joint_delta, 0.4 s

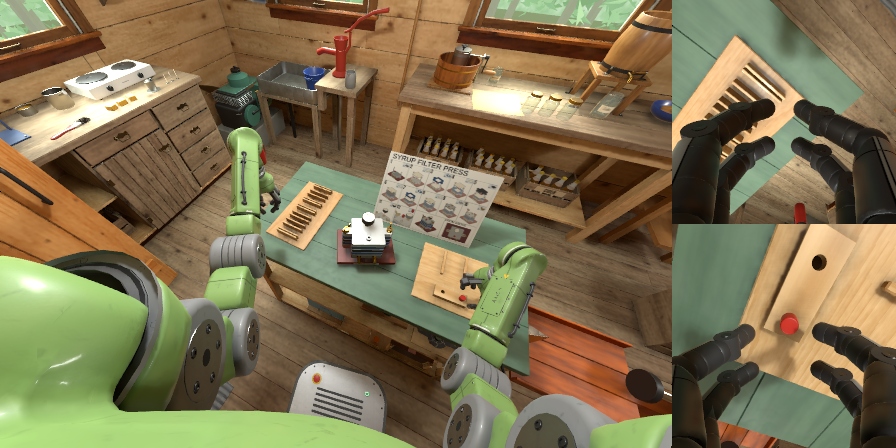R joints 23 4 23 80 131 134 91, 471 -359 76, 0 0 -100, 96 28 0, 46, tips 19 -31 146, 18 31 146, -18 31 146, -18 -31 146. L joints 21 16 54 41 57 -144 -27, 563 381 220, 0 0 -100, -46 89 0, 14, tips 18 15 146, 18 -15 146, -18 -15 147, -18 15 147. Torso joints 796. Base. Camera 106 18 834, 58 14 -80, 24 -97 0

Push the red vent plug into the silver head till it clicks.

R499509491488512480483491t500504500i500495500m500497500r500505500 L500500500500500500500500t500499500i500499501m500500500r500500499 B500500500
